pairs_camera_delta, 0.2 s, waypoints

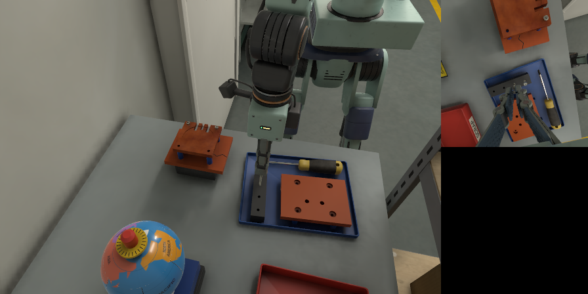R 88 36 611, 3 67 74, 25 -73 64, 8. Base. Camera 589, -3 -66 -75

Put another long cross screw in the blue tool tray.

position x=+0 y=+1 z=+2 grip=-8 | base forward=+0 left=+0 turn_left=+0.0
